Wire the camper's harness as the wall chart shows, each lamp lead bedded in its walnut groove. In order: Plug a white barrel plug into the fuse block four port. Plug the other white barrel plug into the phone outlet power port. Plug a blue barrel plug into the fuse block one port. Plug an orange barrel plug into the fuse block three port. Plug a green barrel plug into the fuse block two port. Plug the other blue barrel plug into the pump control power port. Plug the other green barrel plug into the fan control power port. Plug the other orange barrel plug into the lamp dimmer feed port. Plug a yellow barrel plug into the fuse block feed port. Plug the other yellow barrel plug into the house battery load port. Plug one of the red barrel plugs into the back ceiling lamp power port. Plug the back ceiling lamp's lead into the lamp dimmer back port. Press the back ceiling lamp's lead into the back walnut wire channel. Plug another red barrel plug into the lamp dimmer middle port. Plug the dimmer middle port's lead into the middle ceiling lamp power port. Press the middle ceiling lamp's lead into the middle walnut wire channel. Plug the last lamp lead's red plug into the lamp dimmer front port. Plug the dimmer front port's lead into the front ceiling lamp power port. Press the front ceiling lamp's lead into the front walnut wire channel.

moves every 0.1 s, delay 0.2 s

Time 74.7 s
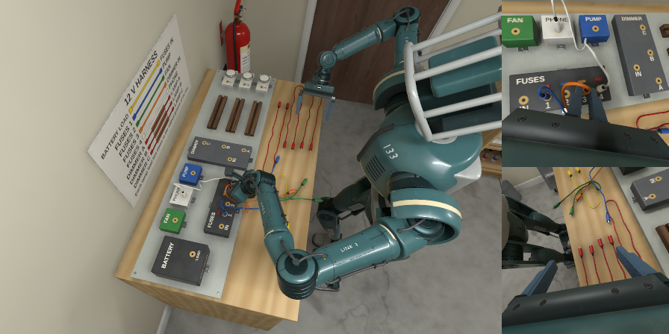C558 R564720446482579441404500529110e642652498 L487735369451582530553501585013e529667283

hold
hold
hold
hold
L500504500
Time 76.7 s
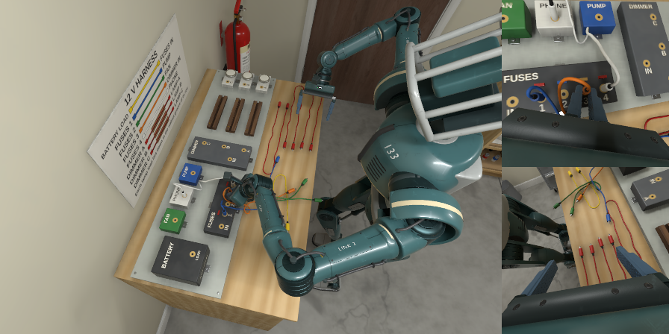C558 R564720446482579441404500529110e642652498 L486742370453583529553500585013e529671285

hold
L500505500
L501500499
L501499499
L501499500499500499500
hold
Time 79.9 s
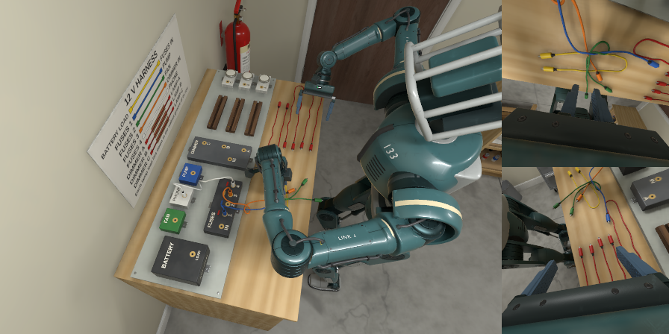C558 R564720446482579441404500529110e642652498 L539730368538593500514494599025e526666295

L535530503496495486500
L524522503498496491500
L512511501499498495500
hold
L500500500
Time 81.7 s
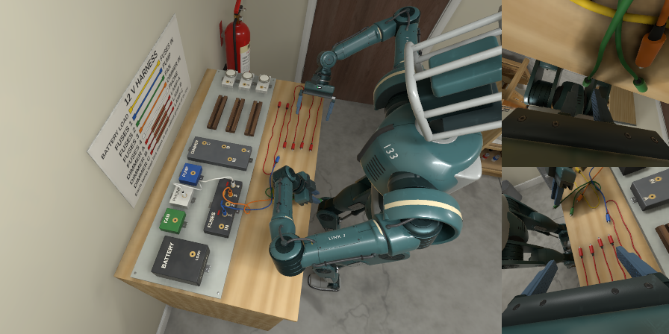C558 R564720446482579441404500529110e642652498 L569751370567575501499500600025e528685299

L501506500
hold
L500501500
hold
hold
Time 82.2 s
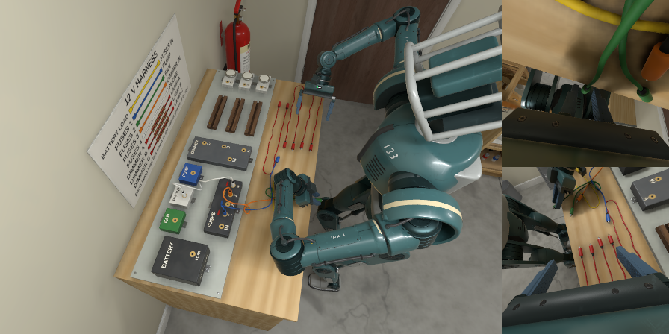C558 R564720446482579441404500529110e642652498 L570755370567575501499500600025e529687299

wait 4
L500500500500500500474
hold
hold
hold
L500498500
L500487500
L499472500e495482497
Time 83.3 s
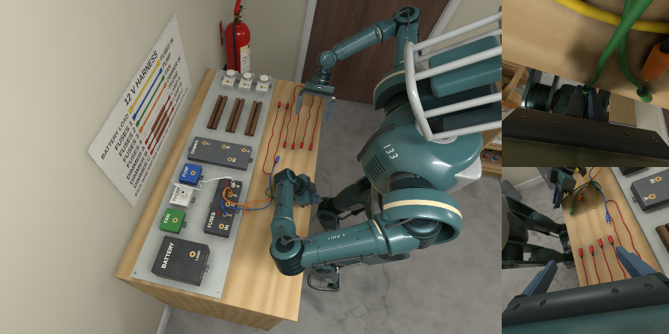C558 R564720446482579441404500529110e642652498 L570755370567575501499500600013e529687299

L496457499500500502500
L490448497500501505500
L473453494502503513500
L455464491503505521500
L446477489503505526500e501463486
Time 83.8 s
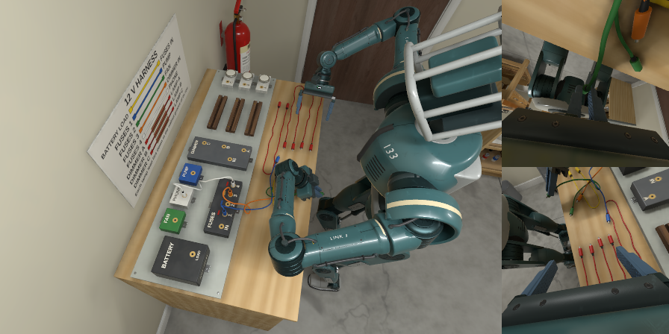C558 R564720446482579441404500529110e642652498 L568738369563577501500499600013e527677296

L441485488504506529500e504465483
L440489488504506529500
L439489489504505529500
L440488489504505529500
L440488488504506529500
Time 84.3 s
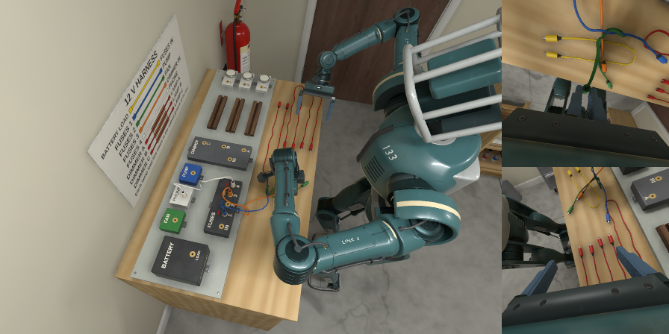C558 R564720446482579441404500529110e642653497 L539725363520598503511495599013e528658288

L439486489504506529500e508489481
L440487490505505529500e508493482
L441493491505505528500e507502484
L447502492504504524500e505510487
L460515496502503517500e500514497
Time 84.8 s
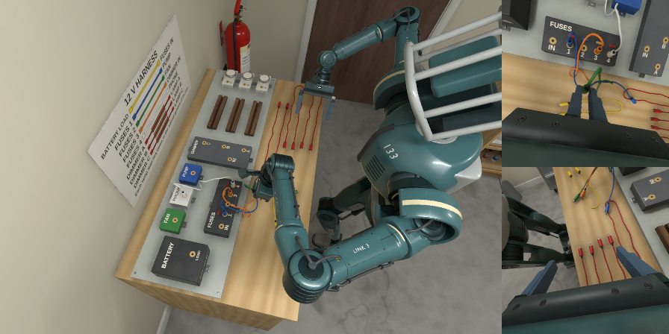C558 R564720446482579441404500529110e642651498 L506718357468594511524497597013e532652278

L475526500501501509500e497515502
L484533502
L489533503500500501500
L493525507
L496515510
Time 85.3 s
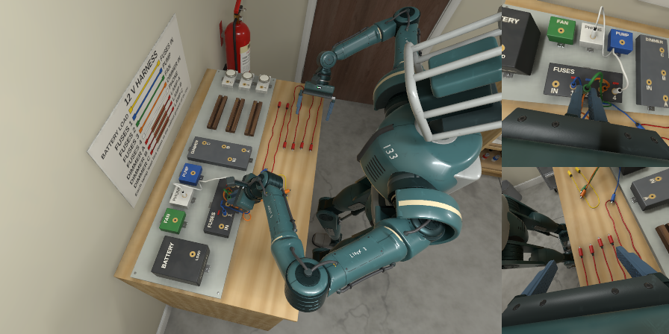C558 R564720446482579441404500529110e642652498 L487727356445582516529500596013e532659276

L498508510
L499505507
hold
hold
hold
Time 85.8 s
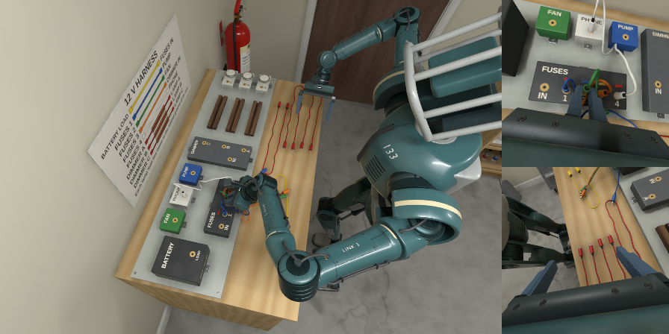C558 R564720446482579441404500529110e642652498 L484735360445582516529500596013e530664282

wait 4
L500501500
L500502500
L500503500
L499504500
L499506500
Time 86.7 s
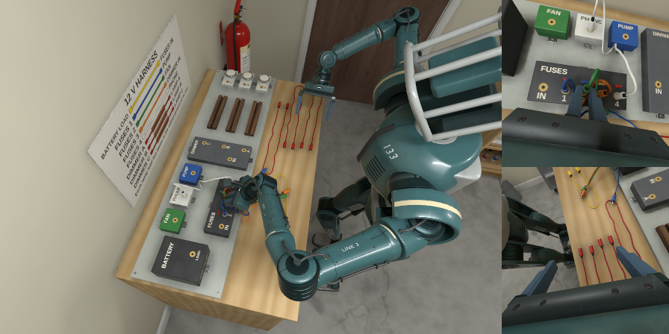C558 R564720446482579441404500529110e642652498 L484735360445582516529500596013e530664282

L500506500
L500506500
L500506500
L500506500
L500505500
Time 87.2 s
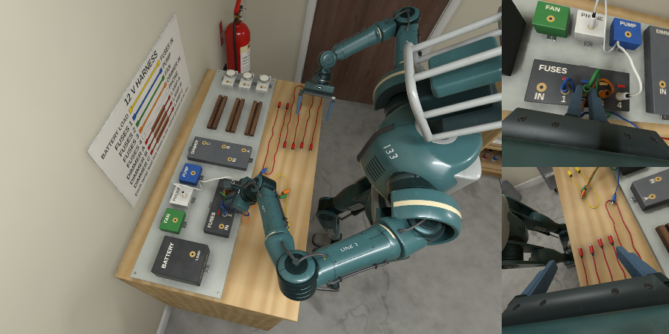C558 R564720446482579441404500529110e642652498 L484738360445582516529500596013e530666282

L500500500
hold
hold
hold
hold
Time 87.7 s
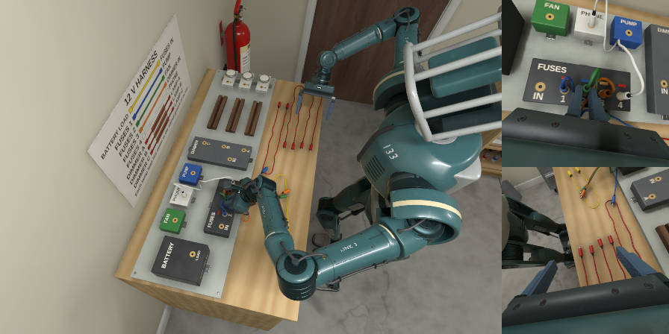C558 R564720446482579441404500529110e642652498 L484739360445582516529500596013e530667282

hold
L500499499
hold
L500502499
L500504500
L499505499500500499500
L498505500
L498506500
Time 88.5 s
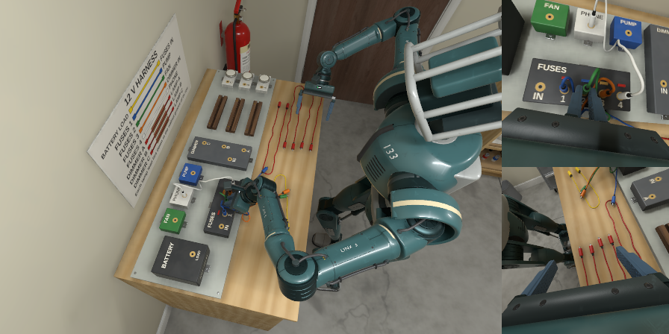C558 R564720446482579441404500529110e642652498 L484739360445582517529500596013e530667282

L499507499
L500508499
hold
hold
L500510499499500497500
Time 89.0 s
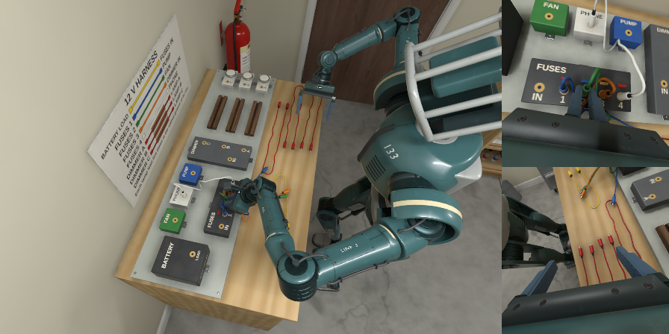C558 R564720446482579441404500529110e642652498 L484740360444581518529500596013e530667282

L500513499498500495500
L500515499498500495500
L501517499
L502517498
L502516498
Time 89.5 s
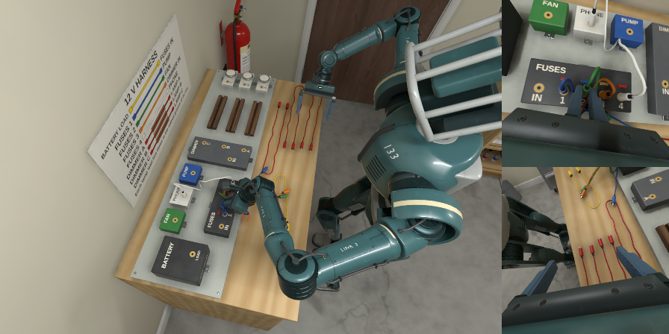C558 R564720446482579441404500529110e642652498 L483740360446583517530500596013e529667283

hold
hold
L501509499499500498500
L500504499500500500500
L501503499
L501502499500500500500
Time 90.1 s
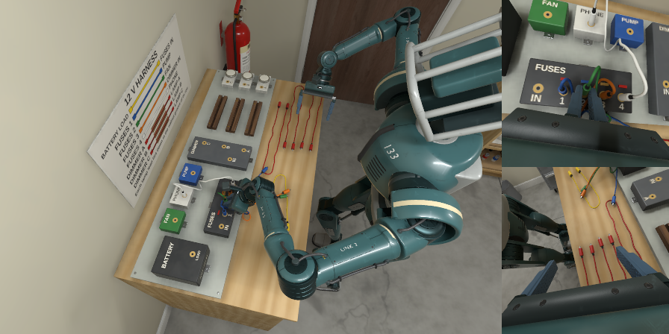C558 R564720446482579441404500529110e642652498 L483741360446582517530500596013e530668283

L502502499
L502503499
L502506499
L502509499
L502511499
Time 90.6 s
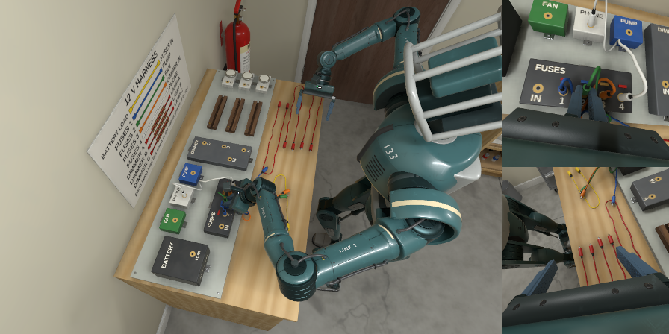C558 R564720446482579441404500529110e642652498 L483740360444581518530500595013e530668282

L502514499
L502516499
L502518498
hold
L502517498
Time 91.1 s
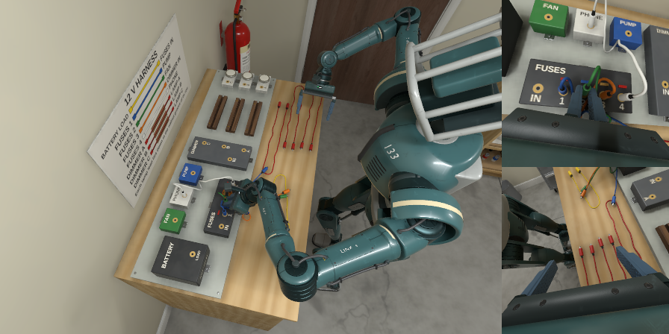C558 R564720446482579441404500529110e642652498 L483741360443580518530500596013e530669282

hold
hold
L501509499499500498500e499498502
L500504499500500499500
L500502500500500500500
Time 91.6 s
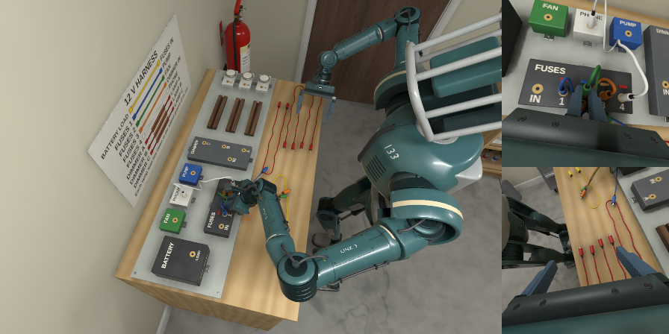C558 R564720446482579441404500529110e642652498 L483741360442580518530500595013e530669282

hold
hold
L500502500500500499500
hold
hold
L500502499500500499508
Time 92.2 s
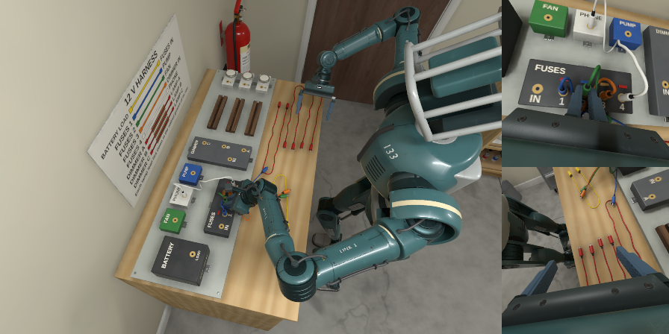C558 R564720446482579441404500529110e642652498 L483741360442579519530499595013e530669282

hold
hold
L501501499499500498500
L502501499499500498508
L502501499499499498500
L503501499499499498500
